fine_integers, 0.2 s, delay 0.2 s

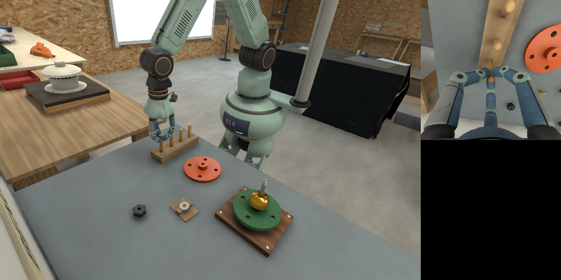R 451 -58 894, 0 0 -100, 23 97 0, 6, tips 0 -10 145, 10 5 146, -10 6 146. Base. Camera 846 460 1312, -67 -51 -55, -65 76 9
45131,-5763,89437,-3710,-31148,-44,609,0,-1042,14533,988,529,14554,-1000,569,14577,0,0,0

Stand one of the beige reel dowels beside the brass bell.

45188,-4252,97232,-2300,-31305,-43,1471,0,909,13332,-1562,-871,12603,1602,-928,12576,-20,-6,0
